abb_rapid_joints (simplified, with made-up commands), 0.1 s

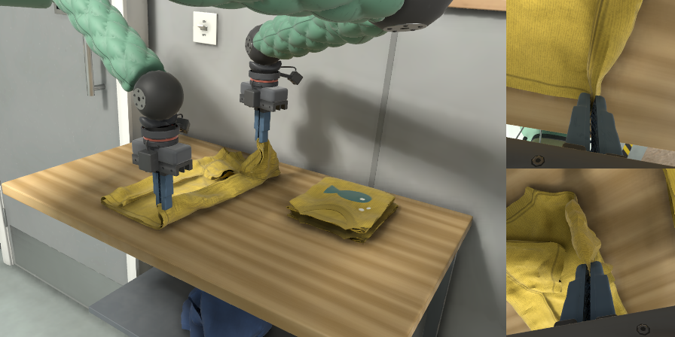R joints 87 28 -104 84 88 -75 70, 875 -95 944, 0 -2 -100, -24 -97 2, 3. L joints 94 17 -123 114 79 -58 99, 583 -66 875, 0 -3 -100, 1 -100 3, 4. Torso joints 782. Base. Camera -14 -658 1283, 78 51 -37, 56 -82 5
T_ROB_R: MoveAbsJ [87.1,28.3,-104.1,83.7,88.2,-75.0,69.9], v10, fine, tool0;
T_ROB_R: g_MoveTo 2.8;
T_ROB_L: MoveAbsJ [93.8,17.1,-122.7,113.7,78.6,-57.9,99.3], v10, fine, tool0;
T_ROB_L: g_MoveTo 3.8;
Set_torso [782.3];
Set_base [0.0,0.0,0.0];

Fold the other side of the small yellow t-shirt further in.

T_ROB_R: MoveAbsJ [87.9,26.2,-104.0,82.2,88.8,-77.6,74.3], v150, fine, tool0;
T_ROB_R: g_MoveTo 4.8;
T_ROB_L: MoveAbsJ [93.5,18.6,-122.2,114.6,77.2,-56.2,99.3], v60, fine, tool0;
T_ROB_L: g_MoveTo 5.2;
